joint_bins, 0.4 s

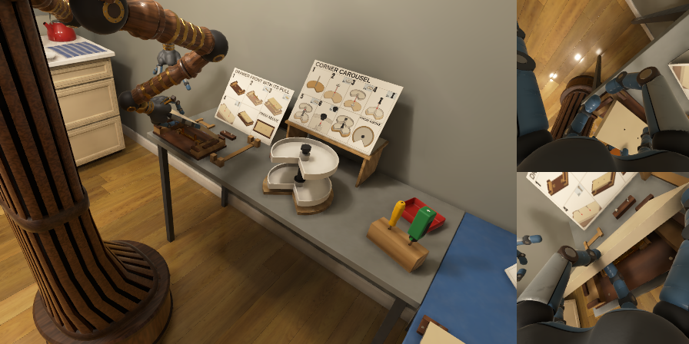R joints -2 73 -137 112 10 -103 -39, 542 68 150, 86 0 -51, -51 0 -86, 14, tips 0 -18 179, 140 -1 161, 0 15 177, -139 -2 161. L joints 55 67 -94 88 67 -85 -145, 715 348 189, 0 0 -100, 100 -1 0, 19, tips 0 20 163, 145 0 158, 0 -19 162, -145 0 158. Torso joints 543. Base. Camera -346 -1081 866, 66 48 -58, 64 -76 9

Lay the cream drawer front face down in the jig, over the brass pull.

120 119 120 115 119 122 136 0 128 128 128 128 128 128 128 128 128 128 128 128 128 128 128 128 128 128 128 27 128 128 128 128 128 128 128 128 128 128 128 128 127 128 128 128
